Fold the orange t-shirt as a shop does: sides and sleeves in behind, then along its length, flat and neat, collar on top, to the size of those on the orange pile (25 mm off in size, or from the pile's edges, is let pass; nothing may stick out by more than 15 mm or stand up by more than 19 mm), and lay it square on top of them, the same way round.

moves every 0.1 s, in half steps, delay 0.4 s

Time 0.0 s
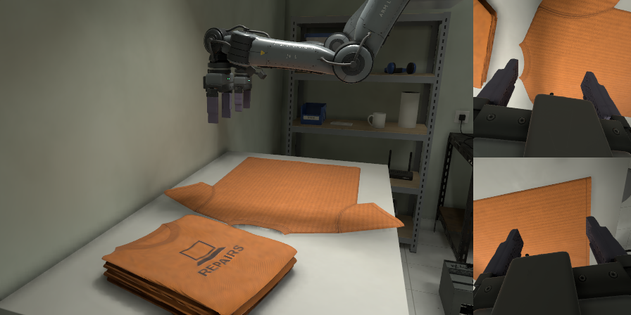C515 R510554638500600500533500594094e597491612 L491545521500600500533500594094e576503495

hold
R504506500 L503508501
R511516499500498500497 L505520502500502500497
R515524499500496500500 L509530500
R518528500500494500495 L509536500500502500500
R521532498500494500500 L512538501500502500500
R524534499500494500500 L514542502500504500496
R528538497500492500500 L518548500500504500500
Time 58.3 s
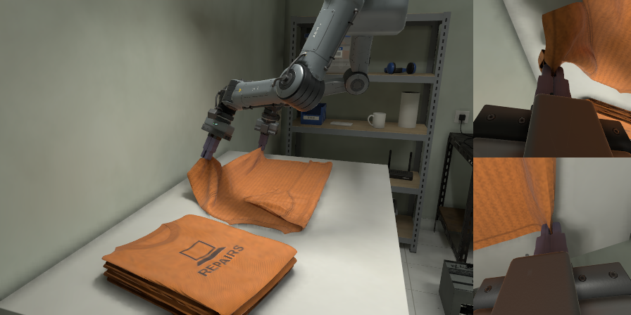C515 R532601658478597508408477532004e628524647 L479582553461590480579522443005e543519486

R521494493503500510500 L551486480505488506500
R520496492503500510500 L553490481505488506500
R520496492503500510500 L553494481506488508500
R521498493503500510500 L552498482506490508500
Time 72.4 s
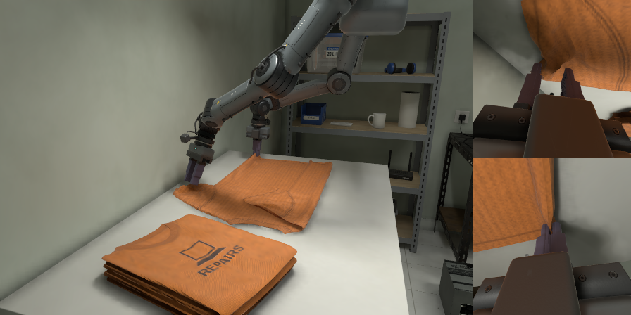C515 R526608659495600501406495533004e609524646 L464605558470593477560500420031e530513508

L500496496512470498500
L498496496513470500500
L499498494512468498500
L497496495514468497503
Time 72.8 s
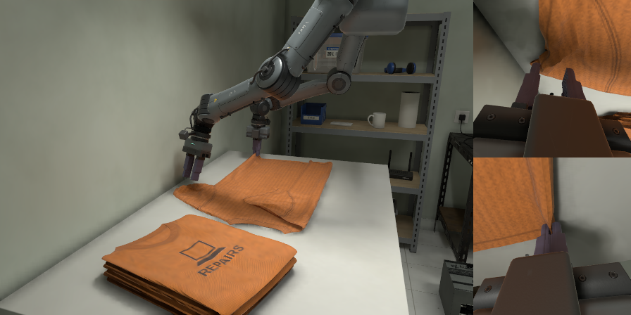C515 R526608659495600501406495533004e609524646 L464602557477595479573503432034e532514508

L497496495514468497500
L499496494512468498500
L499496494513468500500
L498498492513470500500
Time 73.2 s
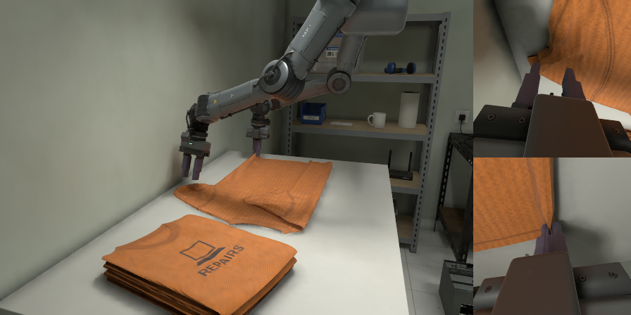C515 R526608659495600501406495533004e609524646 L464601556483597484587507451034e534516509

L498498492512470498500
L497498495514470497500
L497498495514470497500
L497498490512470498500
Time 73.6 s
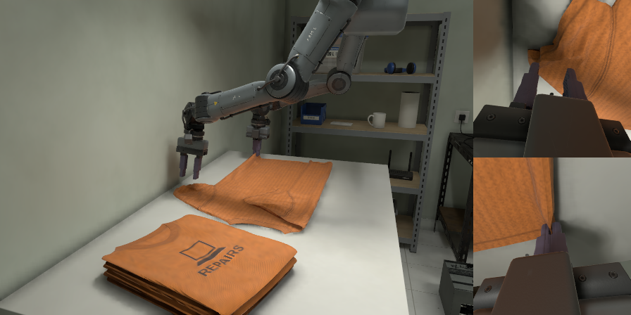C515 R526608659495600501406495533004e609524646 L463600555488599491596510475037e538518509

L497498490511472499500
L498500492511474499503
L499500494511474499500
L498500492511474499500
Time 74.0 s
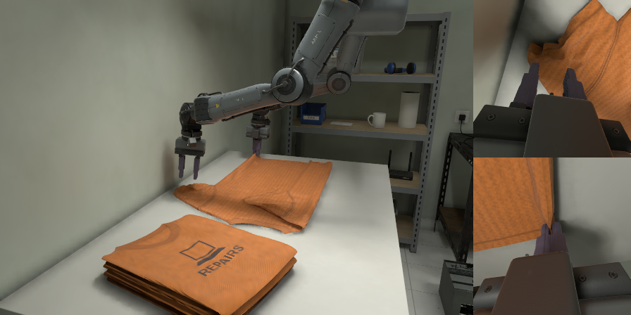C515 R526608659495600501406495533004e609524646 L463600553491600499600509499037e541520510

L500500491511476499500
L498498492511478499500e518506513
L498498492508480498500
L499500494508482498500
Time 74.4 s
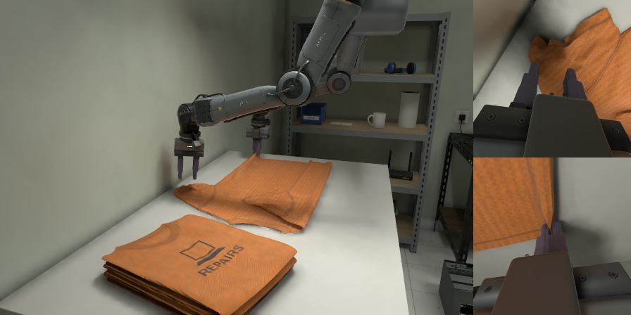C515 R526608659495600501406495533004e609524646 L462600551491599506598508521037e545521511

L498500492508482498500
L499500494506484499500
L500500496506486499500
L500500496504486500500
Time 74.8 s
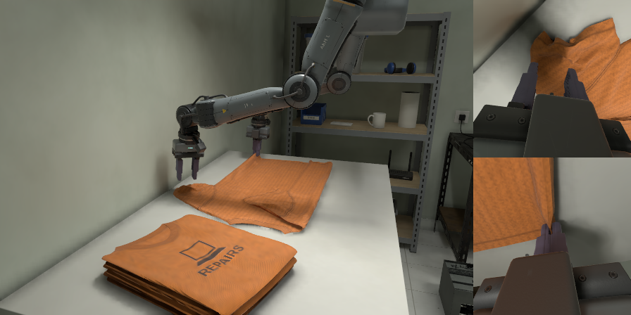C515 R526608659495600501406495533004e609524646 L462599549491599512593504538040e548522513

L498500496504488500500
L498500496504492500500
hold
hold
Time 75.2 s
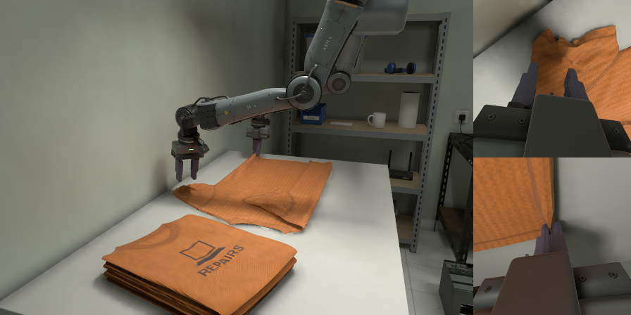C515 R526608659495600502406495533004e609524646 L462599548490598516587501549040e551523514

hold
L498506501501500502500
L496514500504498503500
L494520501505498504500
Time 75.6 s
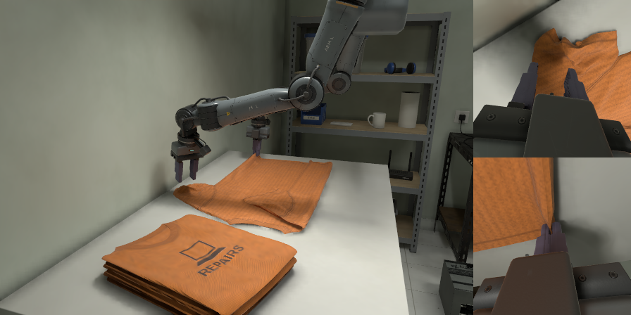C515 R526608659495600501406495533004e609524646 L461599547489598518584499554040e552523515

L490522503505498504500
L489526501507496505500
L488526499508496507500
L491526500507498505500
L489524501507498505500
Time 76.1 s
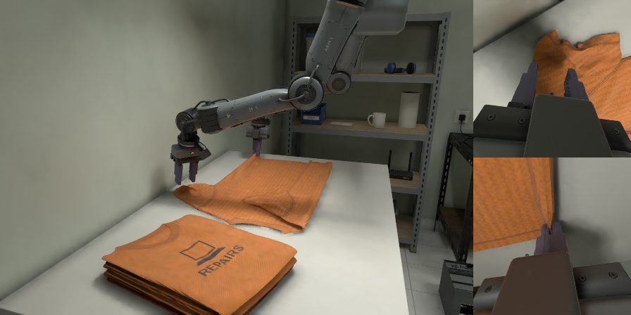C515 R526608659495600501406495533004e609524646 L461602547487597520583500555040e551523515

L489518501505498504500
L496514500504498503500
L497508499
hold
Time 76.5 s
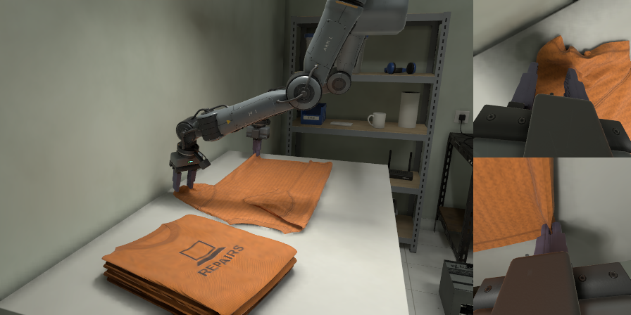C515 R526608659495600501406495533004e609524646 L458608547483595525582500557040e549522514

hold
hold
hold
L500504500
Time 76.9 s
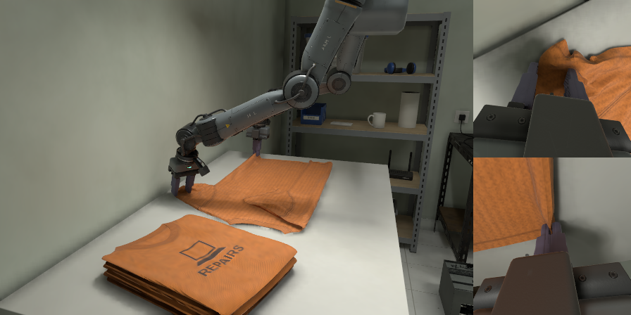C515 R526608659495600501406495533004e609524646 L457611548480594528581500558040e547522514

L500506500
L500508500
L500508500
L500508500500500500497
L502508499500500500509
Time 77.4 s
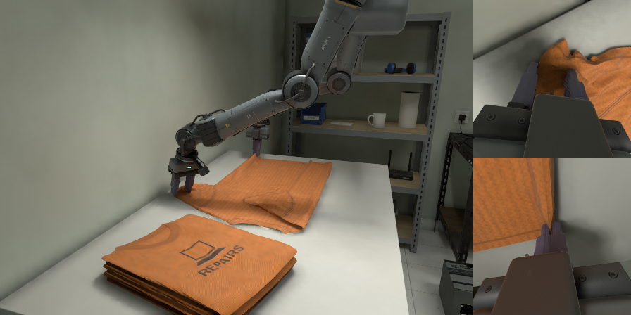C515 R526608659495600501406495533004e609524646 L457611548480594528581500558040e547522514

hold
hold
hold
hold
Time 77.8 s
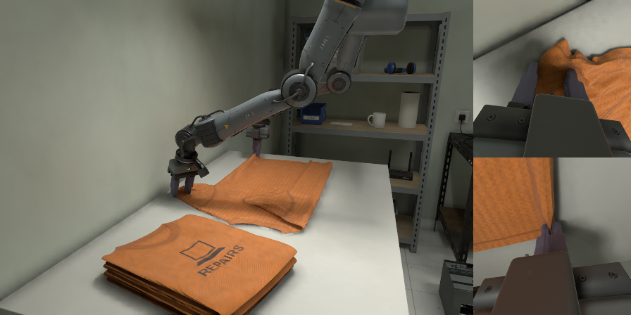C515 R526608659495600501406495533004e609524646 L456612548481594528581500558041e546521514

hold
hold
L505508502498498501493
L508508503
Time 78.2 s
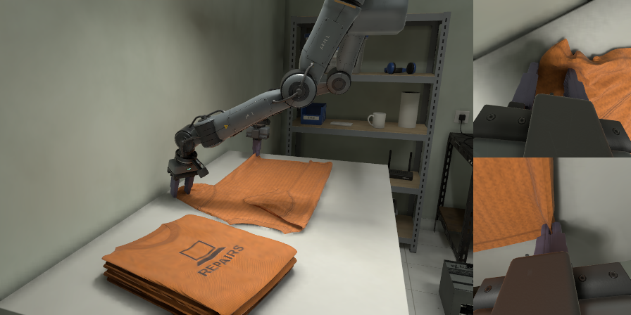C515 R526608659495600501406495533004e609524646 L456612548480594528581500558040e546521514

L512508505500500500490
L513508507500502500490
L513508507500500500490
L511508503500500500491
L512508505500500500490
L511508503500500500496
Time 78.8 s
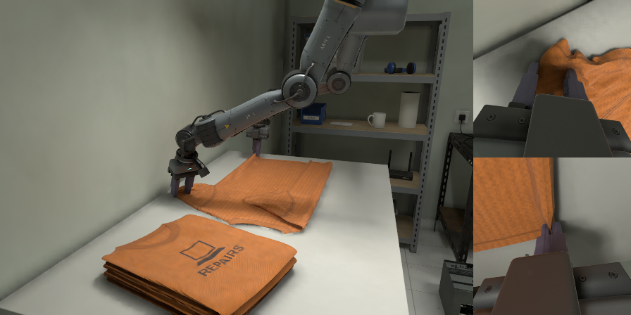C515 R526608659495600501406495533004e609524646 L457612548480594527581500559039e547522515

L512508505500500500491
L512508505
L513508504500500500495
L515508508499500498495
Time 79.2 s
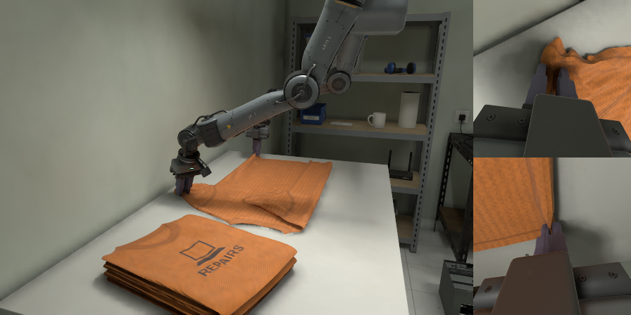C515 R526608659495600501406495533004e609524646 L458612549480594528581500559018e548522515

L513508507
hold
hold
L508508503500502500490
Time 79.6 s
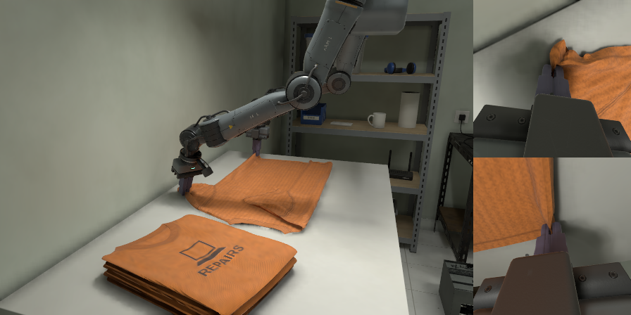C515 R526608659495600501406495533004e609524646 L459612550479594528581501559004e550523515

hold
hold
hold
Le494500489
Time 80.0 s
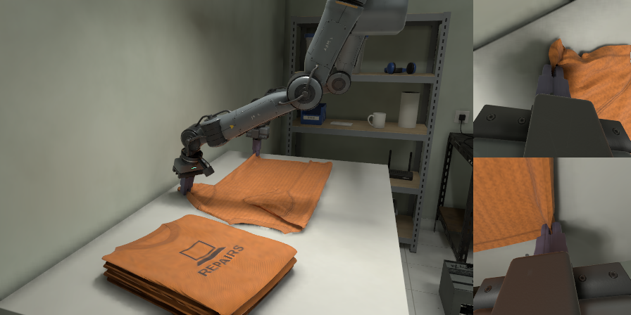C515 R526608659495600501406495533004e609524646 L460612550480594527581501559004e551523515

Le486500473
L505508502e482498464
Le477494465
Le474492464
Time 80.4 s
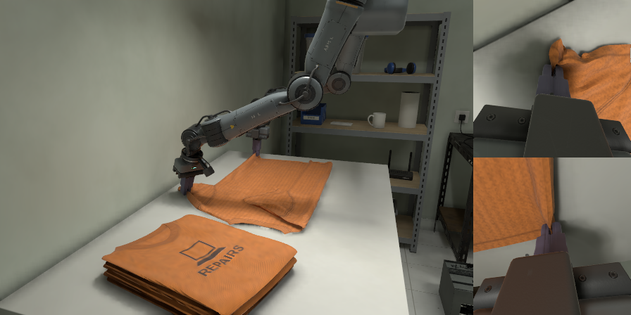C515 R526608659495600501406495533004e609524646 L460612550479594527581501558004e551523515

Le473490465
Le472488467
Le471486470
Le469484471
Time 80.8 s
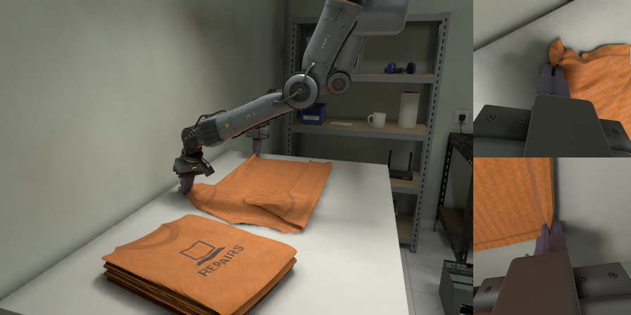C515 R526608659495600501406495533004e609524646 L460612551479594527581501558004e548522508

Le468482474
Le468480478
L507506501e476484483
R503498501 L506502499504502498500e487492489
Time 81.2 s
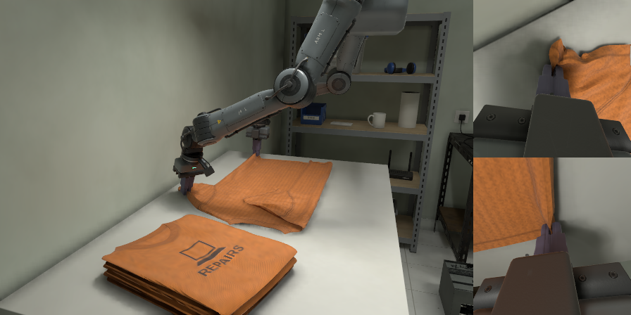C515 R526608659495600501406495533004e609524646 L460612551479594527581501558004e542520501

R503496501501500502500 L506496499
R502494499502500504500 L506492499504504500500
R500494500502500504500 L504490500503506501500
R500494500502500504500 L502486499503506501500
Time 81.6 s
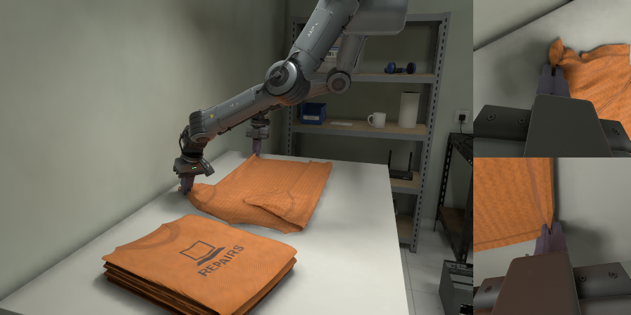C515 R526608659495600501406495533004e609524646 L460612550479594528581501558004e536516495

R502494499502500504500 L502482499504508503500
R504494500502500504500 L504482495504508503500
R504492498500500504500 L507482496504510503500
R502492499501500506500 L507480496504510503500
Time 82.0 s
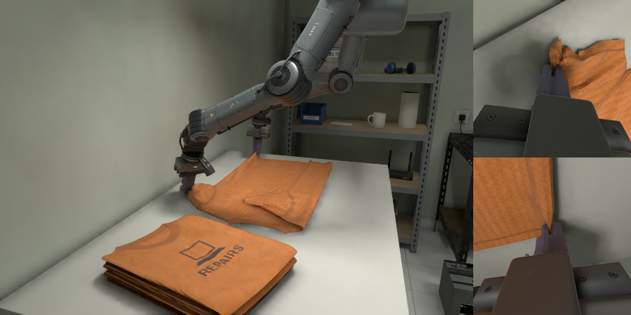C515 R526607659492600503406492533004e611524646 L461610550480593531583499555004e536516493

R504492498503500505500 L509478495505512504500
R505492497503500505500 L512476494506512503500
R506490499503500505500 L516474492505514502500
R508492498501500506500 L517472493504516503500
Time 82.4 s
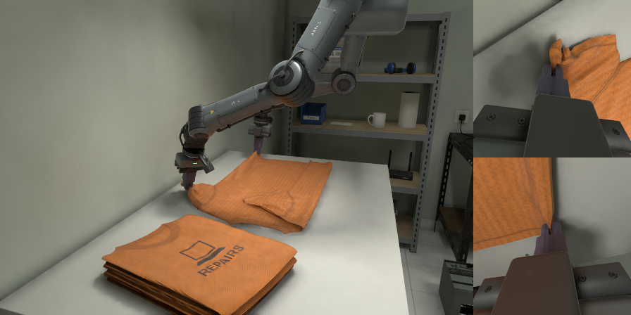C515 R527605659489599504406488533004e614524646 L462606550481592534587500550004e537516489

R508492498502500508500 L518470491505516504500
R510492497504500507500 L522470491505518504500
R512492496504500507500 L526468489505520504500
R510490497502500508500 L528466488505520504500
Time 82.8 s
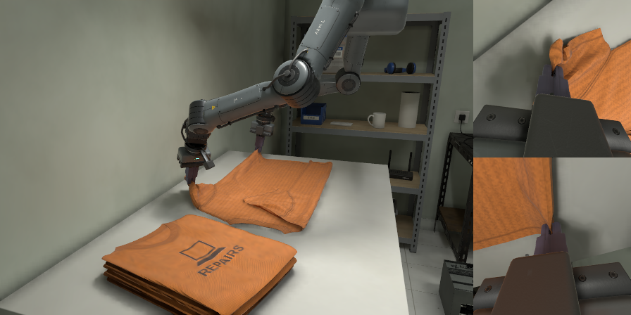C515 R528603659485599506407484532004e618524647 L465600548482590539591501541003e540516483

R512490496502500508500 L531464486505522504500
R515492494502500508500 L533464485504522503500
R515492494502500508500 L536464486504524503500
R516494496505500509500 L539466484505526504500
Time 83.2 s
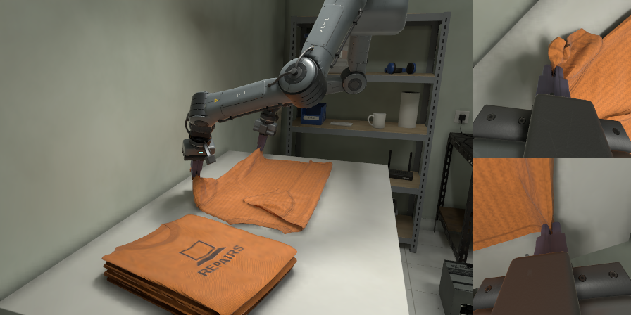C515 R530601658479597508408478532004e625523648 L470593546484588545596503528003e542515476

R517494493505500509500 L541468483503526505500
R517494493502500508500 L544472481503526505500
R517496493502500508500 L544474481503528505500
R520496494503500510500 L546476481503528505500
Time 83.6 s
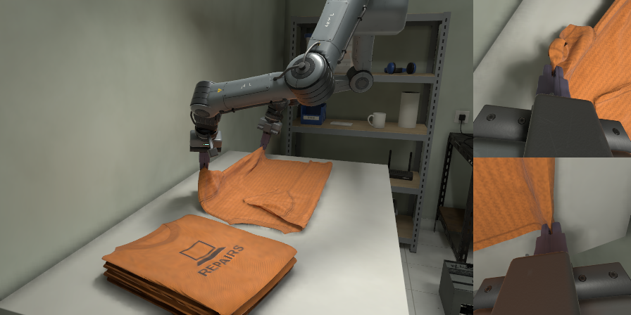C515 R533599657473596509409472532004e632522650 L478585543490586549599506511003e545512468

R521498493503500510500 L549482481503528505500
R521498493505500509500 L551488480501530506500
R519500493505500509500 L551494480502530508500
R519500493503500510500 L551500480502528508500
